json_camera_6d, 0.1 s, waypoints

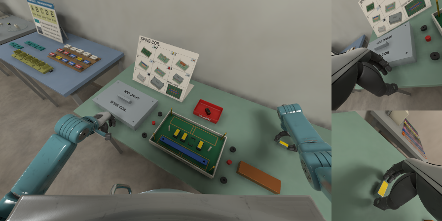R 602 167 674, 0 60 80, 79 50 -37, 53, tips 15 13 124, 24 81 125, 7 81 125. L -253 85 609, 0 60 80, -1 80 -60, 34, tips 15 -22 124, 24 -71 125, 7 -71 125. Base. Head 0 53. Camera 667, 0 -60 -80
{"right": {"position": [0.602, 0.167, 0.674], "rotation": [0.619, -0.631, 0.467, 0.785, 0.496, -0.371], "gripper": 0.053, "thumb": [0.015, 0.013, 0.124], "index": [0.024, 0.081, 0.125], "middle": [0.007, 0.081, 0.125]}, "left": {"position": [-0.253, 0.085, 0.609], "rotation": [1.000, 0.007, -0.005, -0.009, 0.802, -0.598], "gripper": 0.034, "thumb": [0.015, -0.022, 0.124], "index": [0.024, -0.071, 0.125], "middle": [0.007, -0.071, 0.125]}, "base": [0.000, 0.000, 0.000], "head": [0.001, 0.932]}

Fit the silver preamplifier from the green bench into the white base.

{"right": {"position": [0.602, 0.169, 0.677], "rotation": [0.621, -0.632, 0.464, 0.784, 0.497, -0.372], "gripper": 0.053, "thumb": [0.015, 0.012, 0.124], "index": [0.024, 0.081, 0.125], "middle": [0.007, 0.081, 0.125]}, "left": {"position": [-0.252, 0.086, 0.608], "rotation": [1.000, 0.008, -0.007, -0.011, 0.802, -0.597], "gripper": 0.034, "thumb": [0.015, -0.022, 0.124], "index": [0.024, -0.072, 0.126], "middle": [0.007, -0.071, 0.125]}, "base": [0.000, 0.000, 0.001], "head": [-0.011, 0.938]}
